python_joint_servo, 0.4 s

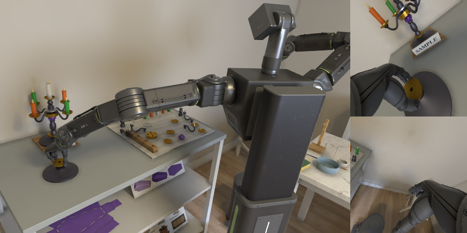R joints -10 128 16 118 99 -47 46, 482 -299 1184, 0 0 -100, 100 0 0, 81, tips 13 -10 103, 18 89 104, 3 90 105, -11 90 102, -24 88 86. L joints 89 110 -128 66 113 -18 -6, 199 777 876, 0 0 -100, -67 -74 0, 47, tips 12 -9 104, 20 -69 105, 5 -69 105, -8 -34 48, -18 -34 44. Torso joints 769. Base. Camera -803 594 1543, 87 -25 -42, -24 -97 9
right.servo_j([-0.167, 2.233, 0.273, 2.066, 1.723, -0.813, 0.800])
right.gripper.move(0.081)
right.move_thumb(0.013, -0.010, 0.103)
right.move_index(0.018, 0.089, 0.104)
right.move_middle(0.003, 0.090, 0.105)
right.move_ring(-0.011, 0.090, 0.102)
right.move_little(-0.024, 0.088, 0.086)
left.servo_j([1.555, 1.914, -2.238, 1.144, 1.979, -0.315, -0.104])
left.gripper.move(0.047)
left.move_thumb(0.012, -0.009, 0.104)
left.move_index(0.020, -0.069, 0.105)
left.move_middle(0.005, -0.069, 0.105)
left.move_ring(-0.008, -0.034, 0.048)
left.move_little(-0.018, -0.034, 0.044)
torso.move(0.769)
base.move(0.000, 0.000, 0.000)

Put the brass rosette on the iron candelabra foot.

left.servo_j([1.634, 1.896, -2.340, 1.111, 2.026, -0.290, -0.148])
left.gripper.move(0.032)
left.move_thumb(0.013, -0.028, 0.102)
left.move_index(0.019, -0.059, 0.104)
left.move_middle(0.005, -0.060, 0.103)
